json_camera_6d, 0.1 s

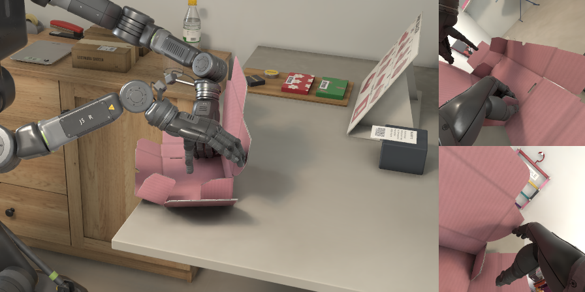R -9 37 1472, 32 87 39, 94 -22 -27, 96, tips 15 -12 123, 21 105 124, 4 107 125, -12 107 122, -28 104 102. L -50 19 1755, 4 90 44, 19 -44 88, 0, tips 16 -40 125, 21 -55 125, 4 -49 124, -13 -51 121, -28 -50 109. Base. Camera 1680, 4 -89 -46
{"right": {"position": [-0.009, 0.037, 1.472], "rotation": [0.150, -0.450, 0.880, 0.937, -0.219, -0.271], "gripper": 0.096, "thumb": [0.015, -0.012, 0.123], "index": [0.021, 0.105, 0.124], "middle": [0.004, 0.107, 0.125], "ring": [-0.012, 0.107, 0.122], "little": [-0.028, 0.104, 0.102]}, "left": {"position": [-0.050, 0.019, 1.755], "rotation": [-0.981, -0.046, 0.190, 0.191, -0.437, 0.879], "gripper": 0.000, "thumb": [0.016, -0.040, 0.125], "index": [0.021, -0.055, 0.125], "middle": [0.004, -0.049, 0.124], "ring": [-0.013, -0.051, 0.121], "little": [-0.028, -0.050, 0.109]}, "base": [0.000, 0.000, 0.000]}

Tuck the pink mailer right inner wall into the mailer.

{"right": {"position": [-0.029, 0.030, 1.460], "rotation": [0.186, -0.446, 0.876, 0.957, -0.120, -0.264], "gripper": 0.096, "thumb": [0.015, -0.012, 0.123], "index": [0.022, 0.109, 0.123], "middle": [0.004, 0.107, 0.125], "ring": [-0.013, 0.107, 0.122], "little": [-0.028, 0.104, 0.103]}, "left": {"position": [-0.058, 0.037, 1.766], "rotation": [-0.979, -0.064, 0.193, 0.201, -0.437, 0.877], "gripper": 0.000, "thumb": [0.017, -0.057, 0.118], "index": [0.020, -0.046, 0.122], "middle": [0.005, -0.046, 0.123], "ring": [-0.013, -0.051, 0.120], "little": [-0.028, -0.050, 0.109]}, "base": [0.000, 0.000, 0.000]}
